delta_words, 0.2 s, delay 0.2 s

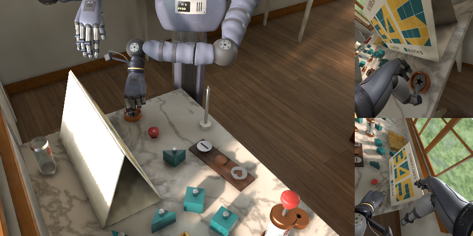R -247 483 919, 0 100 0, -7 0 -100, 96, tips 15 -12 123, 21 106 124, 4 106 125, -13 107 122, -28 104 102. L -165 750 925, 0 100 0, 6 0 100, 30, tips 16 -16 108, 16 -78 108, 6 -44 74, -10 -40 63, -21 -39 58. Base. Camera 787, 0 65 76, 100 0 0

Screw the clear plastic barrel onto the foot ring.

R right 0t500500500i500500500r500500500l500500500 L up 41 open 1t500500500i500500500m500500500r500500502l500500501 B500500500
